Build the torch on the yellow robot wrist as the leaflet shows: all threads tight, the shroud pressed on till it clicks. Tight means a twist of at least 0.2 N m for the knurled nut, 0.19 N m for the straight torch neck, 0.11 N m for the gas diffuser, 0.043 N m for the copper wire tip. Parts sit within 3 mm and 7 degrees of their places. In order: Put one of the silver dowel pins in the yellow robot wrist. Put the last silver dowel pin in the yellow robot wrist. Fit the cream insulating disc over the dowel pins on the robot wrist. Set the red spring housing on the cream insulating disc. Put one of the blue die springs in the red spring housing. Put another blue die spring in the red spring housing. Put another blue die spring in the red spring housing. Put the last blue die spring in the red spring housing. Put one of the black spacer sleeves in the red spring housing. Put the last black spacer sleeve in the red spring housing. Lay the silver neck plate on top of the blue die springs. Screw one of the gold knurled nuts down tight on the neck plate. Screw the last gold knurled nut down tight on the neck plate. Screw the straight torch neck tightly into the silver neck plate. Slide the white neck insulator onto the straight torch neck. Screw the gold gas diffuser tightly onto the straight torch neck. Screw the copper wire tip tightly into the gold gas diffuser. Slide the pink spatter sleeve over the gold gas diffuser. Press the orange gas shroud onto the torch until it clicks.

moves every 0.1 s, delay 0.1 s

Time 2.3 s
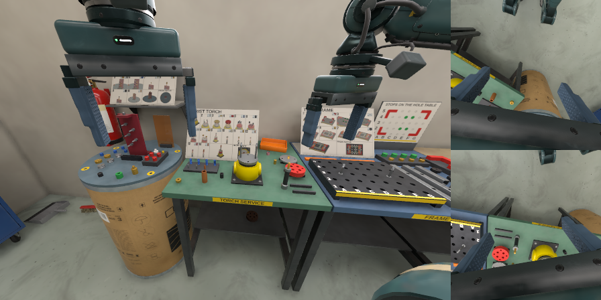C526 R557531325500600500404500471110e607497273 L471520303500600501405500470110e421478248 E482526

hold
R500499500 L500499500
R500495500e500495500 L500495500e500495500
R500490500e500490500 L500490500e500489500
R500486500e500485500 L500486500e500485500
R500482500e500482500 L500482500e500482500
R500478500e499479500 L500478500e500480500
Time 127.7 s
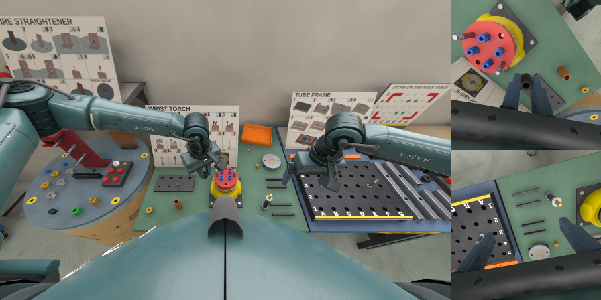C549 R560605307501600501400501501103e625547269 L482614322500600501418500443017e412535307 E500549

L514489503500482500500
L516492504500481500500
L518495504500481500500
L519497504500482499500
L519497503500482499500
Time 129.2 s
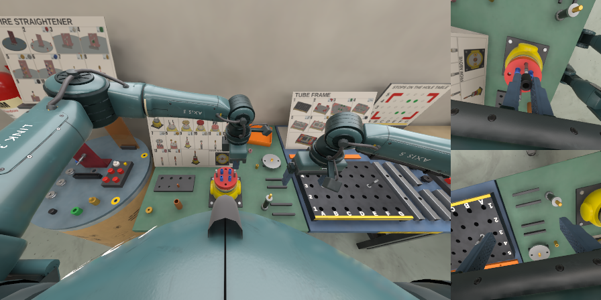C549 R560605307501600501400501501103e625547269 L508606327500600501498501400017e436535313 E500549

hold
Re500496499 L499507500
L499514500
L500513500
L500507500500500499500
L500504500
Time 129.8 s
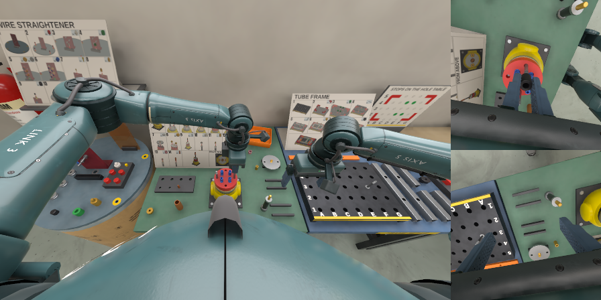C549 R560607307501600501400501502103e625548269 L508612327500600501498501400017e437538313 E500549

L500504500
L500504500
L500505500
L500506500
L500507500
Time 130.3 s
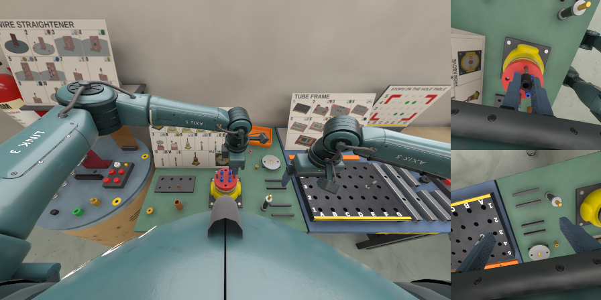C549 R560607307501600501400501501103e624548269 L508614327500600501498501400017e436540313 E500549

L500507500
L500507500
L500506500
hold
L500501500
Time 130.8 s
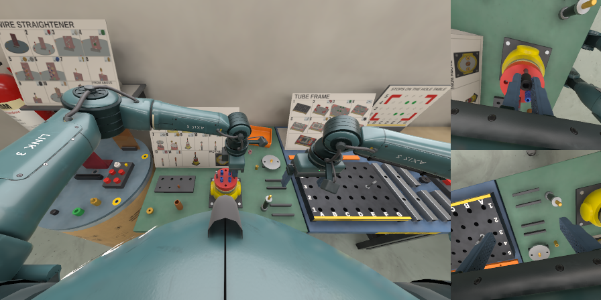C549 R560607307501600501400501501103e625548269 L508618327500600501498501400017e437542313 E500549

hold
hold
L500503500
L500506500
L500508500
L500509500
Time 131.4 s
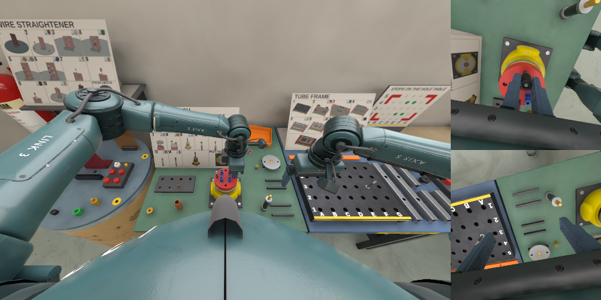C549 R560607307501600501400501502103e624548269 L508620326500600501498501400017e437543312 E500549

L500510500
L500510500
L500507500
L500504501
hold
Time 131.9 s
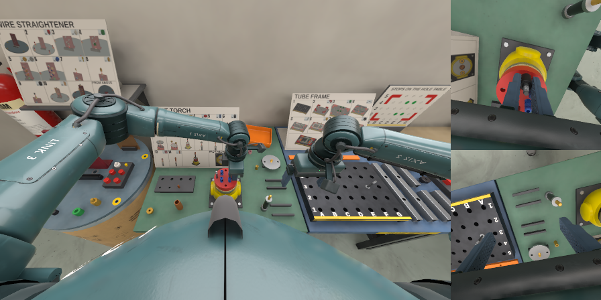C549 R560607307501600501400501502103e624548269 L508625326500600501498501400017e438545312 E500549

hold
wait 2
L500500500500499500510
L500500500500499500507
hold
hold
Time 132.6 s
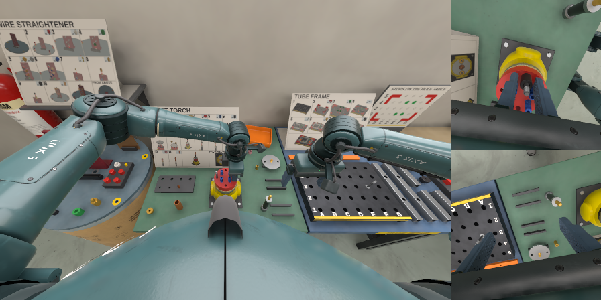C549 R560607307501600501400501501103e624548269 L508625327500600501499501400027e438546312 E500549

hold
hold
R502490498500507500460 L500494500
R504479496500514500460 L500487500
R505475495500517500460 L500479500
R505476495500517500460 L499475499500502500500
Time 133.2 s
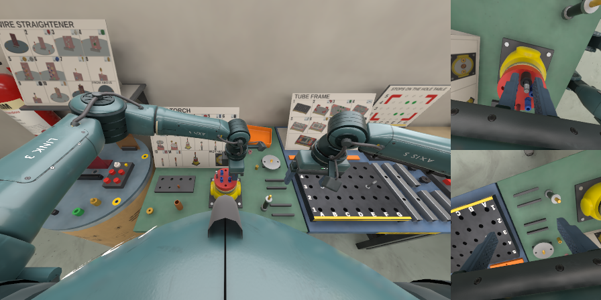C549 R561602306501600501401501512091e625547268 L508622327500600501499501400024e437544312 E500549

R505476495500516500460 L494477498500508500500
R505476495500516500463 L487481497500513501500
R504476495500517500500 L479489495500516501500
R504476495500517501500 L474495494499518500500
R505477495500516501500 L471497493499518500500
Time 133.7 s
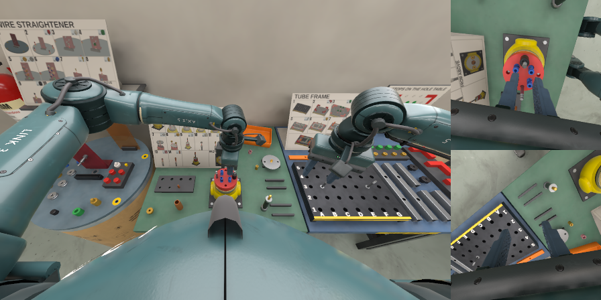C549 R563589304501600501410500543046e627542265 L503611325500600501482501402024e431537312 E500549

R505477495500516500500 L470498492500518500500
R505476495500517500500 L471499492500518500500
R505476495499517500500 L471498493500517501500
R505477495499516500500 L471498493500517501500
R504478496500515500500e500495499 L471498493500518500500e474493488
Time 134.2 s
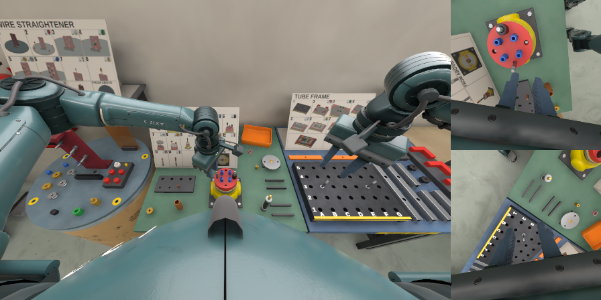C549 R566575301500600501428499570036e629538262 L486610321500600501449501414024e415535308 E500549

R502487497500509500500e501493499 L470498493500518500500
L470498493499518500500
R500500500 L471498493499517501500
L471498492500517501500
L471498492500518500500
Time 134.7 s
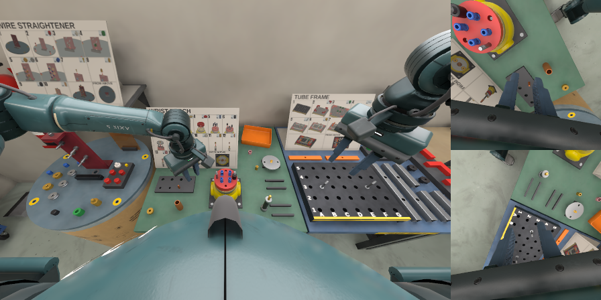C549 R567570300500600501439499579036e629536261 L470610317500600500423500436024e400533301 E500549

R500500500 L471499493500518500500
L471499493500518501500
L471498493500518501500
L471498493500517500500
L471498493500517500500
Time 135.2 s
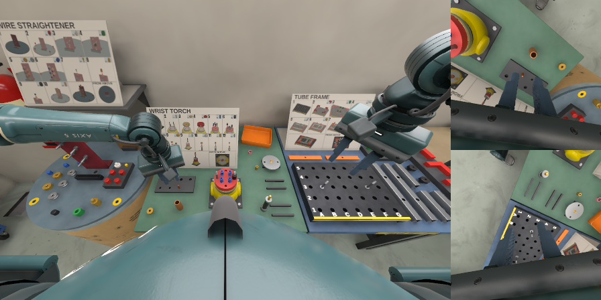C549 R567570300500600501439499579036e629536261 L454609313499600501406500466024e386532289 E500549

L471498492500518500500
L474498493500516500500
L485499496500509501500
L495500499500503501500
L500500501
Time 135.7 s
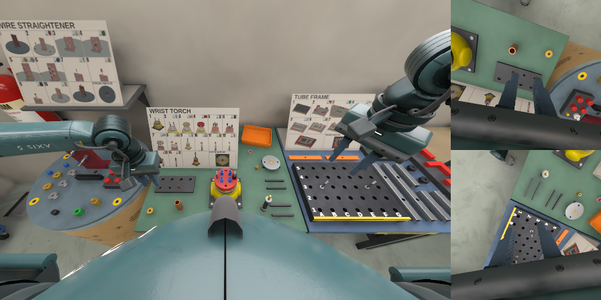C549 R567570300500600501439499579036e629536262 L440608310500600501400500494024e376532276 E500549

hold
hold
B500500504
B500500510
B500500516
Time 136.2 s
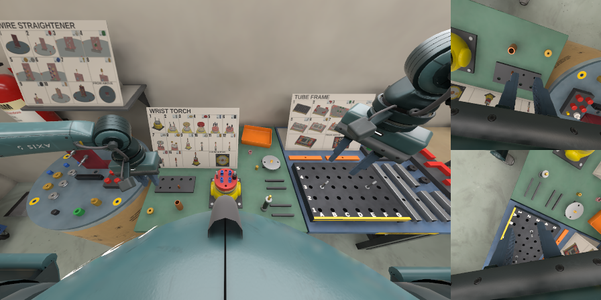C549 R567570300500600501439499579036e629536261 L440608310499600501400499494024e376532276 E500549

B500500523
B500500530
B500500536
B500500541
B500500547
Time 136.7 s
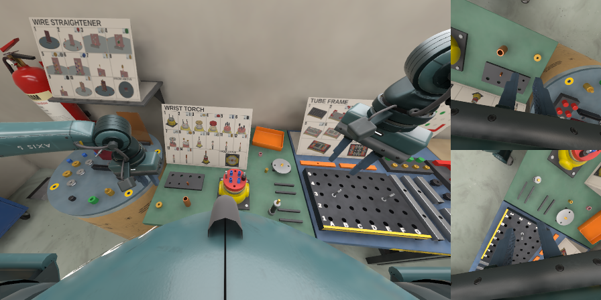C549 R567570300500600501439500579036e629536261 L440608310499600501400499494024e376532276 E500549

B500500553
B499500558
B499500562
B500499566
B500499570
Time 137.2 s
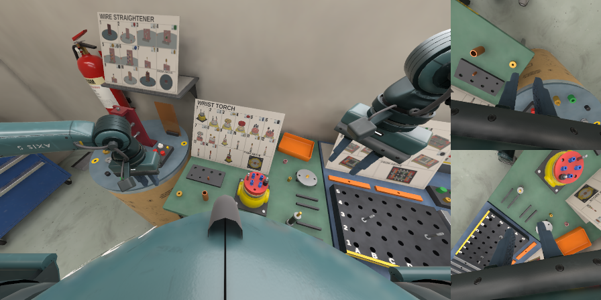C549 R567570300500600501439500579036e629536261 L440608310499600501400499494024e376532276 E500549

B500500574
B500500577
B500500579
B500500581
B500500582
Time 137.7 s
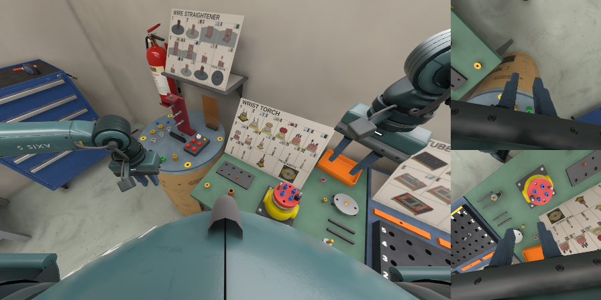C549 R567570300500600501439500579036e629536261 L440608310499600501400499494024e376532276 E500549

B499499582
B499499582
B500500582
B500500581
B500500580
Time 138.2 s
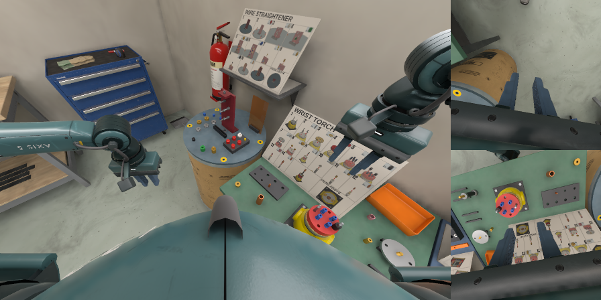C549 R567570300500600501439500579036e629536262 L440608310499600501400499494024e375532276 E500549

B500500578
B500500575
B499500572
B499500568
B500499564
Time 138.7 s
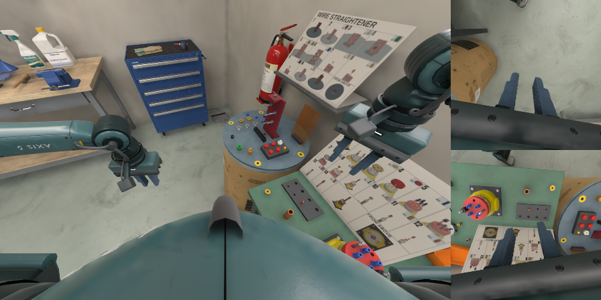C549 R567570300500600501439500579036e629536261 L440608310499600501400499494024e376532276 E500549

B500499560
B500500555
B500500550
B500500544
B500500538
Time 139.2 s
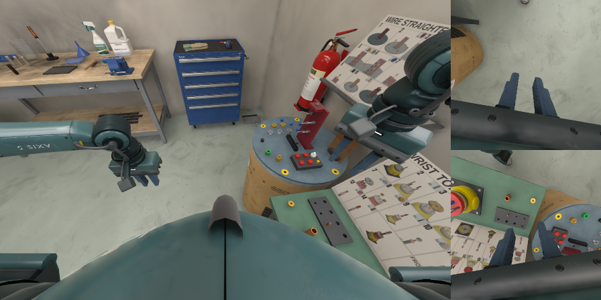C549 R567570300501600501439500579036e629536261 L440608310499600501400499494024e376532276 E500549

B500500532
B500500526
B500500520
B500500513
hold
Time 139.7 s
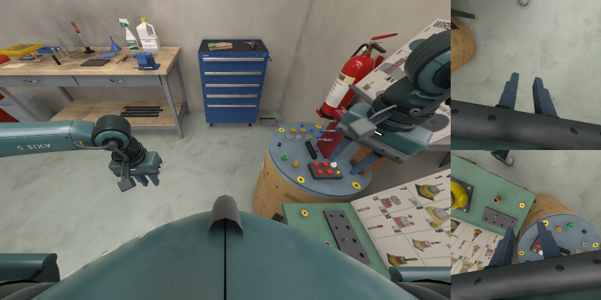C549 R567570300501600501439500579036e629536261 L440608310499600501400499494024e376532276 E500549

B500496501
B500489500
B500482500
B500478500
B500479500
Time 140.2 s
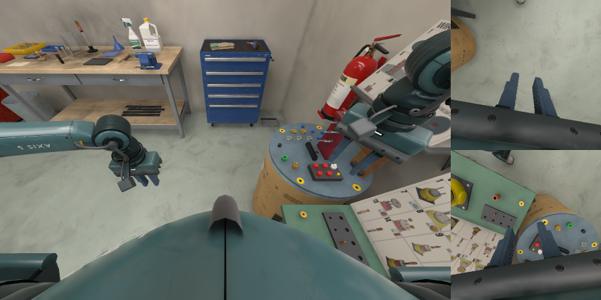C549 R567570300501600501439500579036e629536261 L440608310499600501400499494024e376532276 E500549

B500485500
hold
hold
R501500498500501500500 B500500500
R519502489500506500500
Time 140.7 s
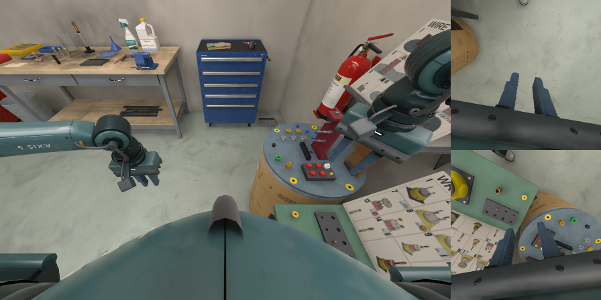C549 R567570300500600501439499579036e629536261 L440608310499600501400499494024e376532276 E500549

R539504479500511500500
R546503474500513500500
R545503473500513500500
R544504474500513500500
R545504475500514500500
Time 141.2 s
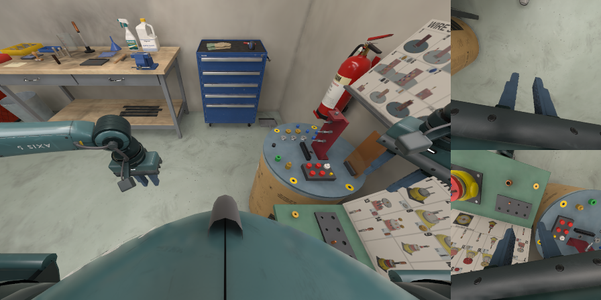C549 R586572289500600501455499589036e634533232 L440608310499600501400499494024e376532276 E500549

R546504475500514500500e487495441
R546503474500514499500
R545503474500514499500
R545504474500513500500
R546504475500513500500e482498468
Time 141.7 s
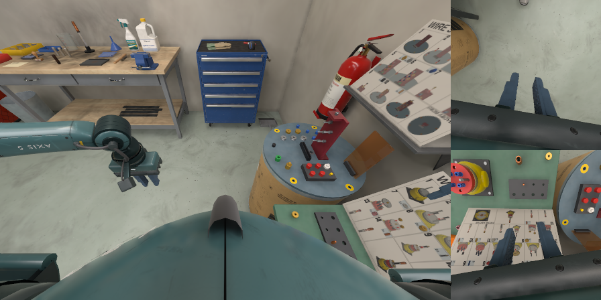C549 R611574274500600501480499598036e626529200 L440608310499600501400499494024e376532276 E500549

R546504475500514500500e484501474
R545504475499514500500e487501480
R545504474499513499500e489499485
R545503474500513499500e491499489
R545503475500514499500e493499491
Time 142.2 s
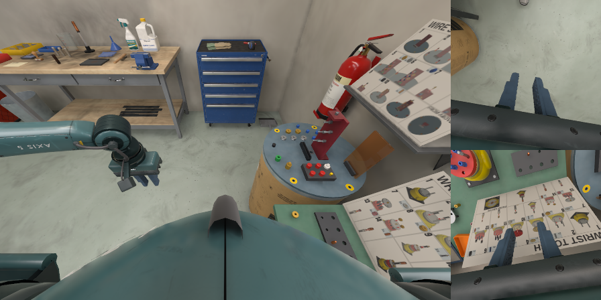C549 R636576260500600501506499600036e617529187 L440608310499600501400499494024e376532276 E500549

R545504475500514500500e497501496
R546504475500513500500
R546504475500513499500
R545504475500514499500
R545504475500514500500e507501509
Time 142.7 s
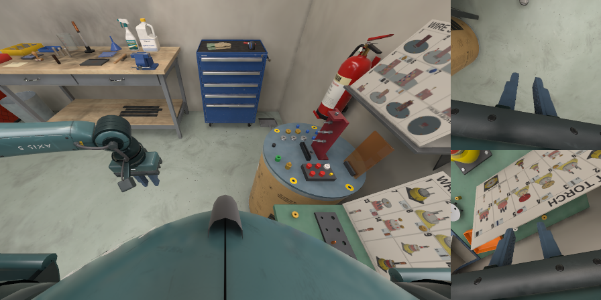C549 R662578245500600501531499595036e615529185 L440608310499600501400499494024e376532276 E500549

R545504476500513500500e509502512
R540503479500511499500e510502513
R532502483499509499500e508501512
R518502491499505499500
R506501499500502499500
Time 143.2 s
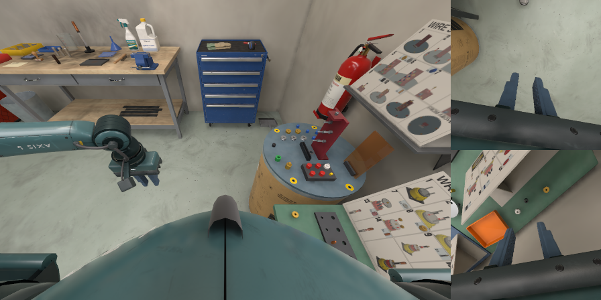C549 R684580232500600501552499585036e620529191 L440608310499600501400499494024e376532276 E500549

hold
R500499501
hold
Re499487501
Re499476503
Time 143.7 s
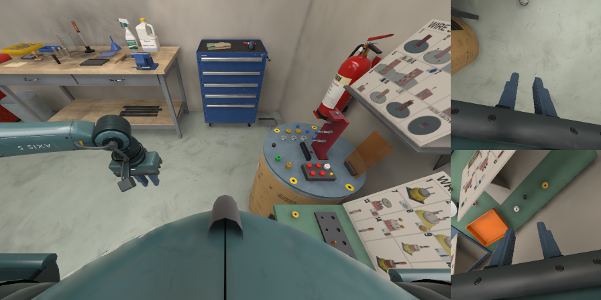C549 R685580231501600501554499584036e620529192 L440608310499600501400499494024e376532276 E500549

Re499474505
Re498474506
R500500501e498472509
Re498472512
Re498475513
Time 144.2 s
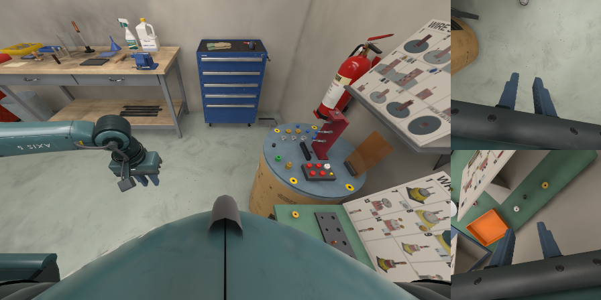C549 R685580231501600501554499584036e619515195 L440608310499600501400499494024e376532276 E500549

Re498476514
Re499478516
Re499480517
Re499481519
Re499482520
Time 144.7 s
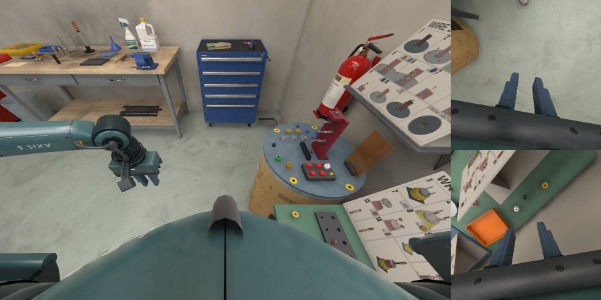C549 R685580231501600501554499584036e619502203 L440607310499600501400499494024e376532276 E500549

Re500484521
Re500486521
Re500488522
R500500501e500490523
Re500491523
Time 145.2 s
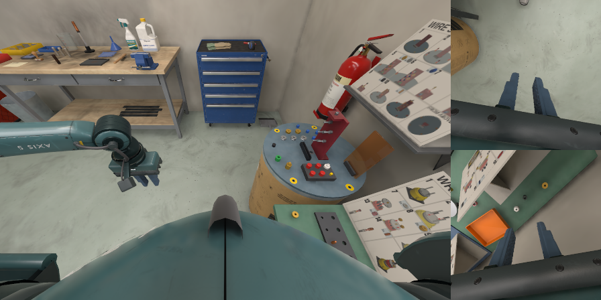C549 R685580231501600501554499584036e618493215 L440608310499600501400499494024e376532276 E500549

R500500500e500493523
Re500495517
hold
hold
hold
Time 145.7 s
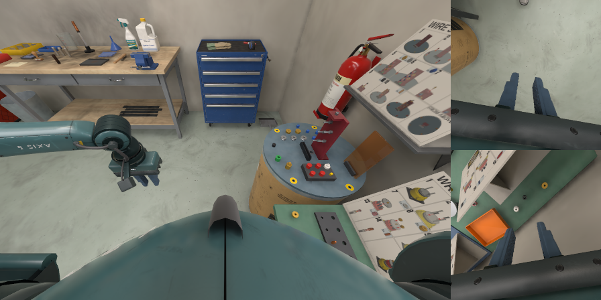C549 R685580231501600501554499584036e618490224 L440608310499600501400499494024e376532276 E500549

hold
R500520500
R500539499
R501547499
R501546499
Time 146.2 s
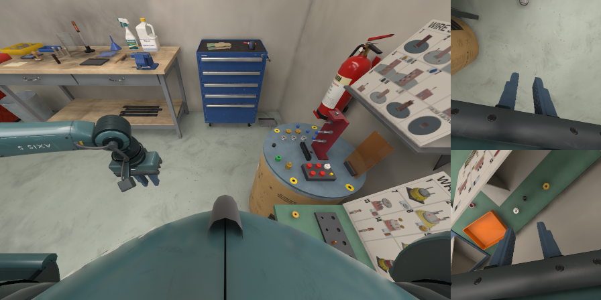C549 R685589231501600501554499584036e621494224 L440608310499600501400499494024e376532276 E500549

R500545499
R500545499
R500545499
R500545498
R501545499
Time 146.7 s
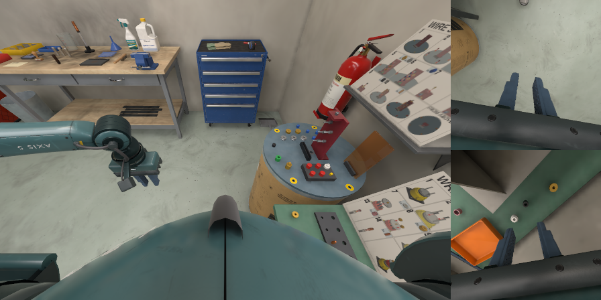C549 R685614231501600501554499584036e629510225 L440608310499600501400499494024e376532276 E500549

R500545499
R500545499
R500544499
R500540500
R499533500
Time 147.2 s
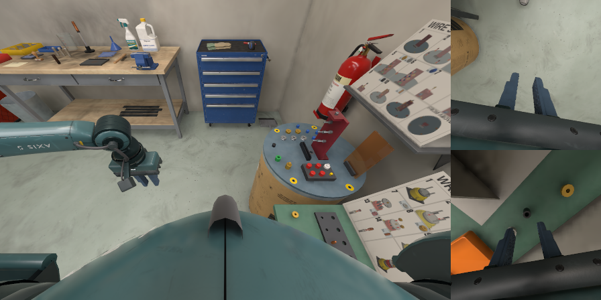C549 R685639230501600501554499584036e633530229 L440608310499600501400499494024e376532276 E500549

R499519500
R500506499
R500500499
hold
R500501501
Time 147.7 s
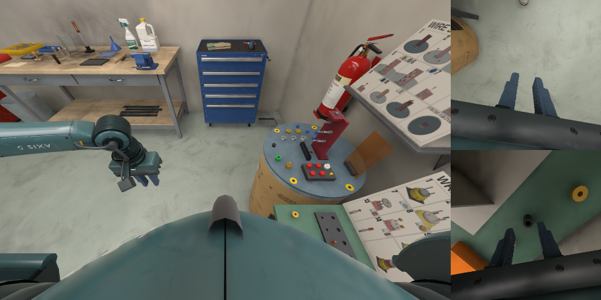C549 R685649230501600501554499584036e634538233 L440608310499600501400499494024e376532276 E500549

R501508502
R501516503
R501518502
R501517501
R500512500
